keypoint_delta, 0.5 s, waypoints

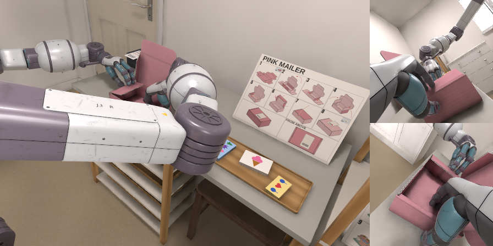R -63 616 887, 6 100 4, -78 2 63, 69, tips 21 13 153, 30 103 155, 5 102 154. L -219 567 1014, 57 69 -45, -54 72 43, 38, tips 21 -29 153, 30 -87 155, 6 -88 155. Base. Camera 641, 5 60 80, 100 -9 0

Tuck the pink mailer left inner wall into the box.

R498509502507498493501502499t500500500i501507500m500500500 L525491484463522527470547522t500500500i500500500m500505498
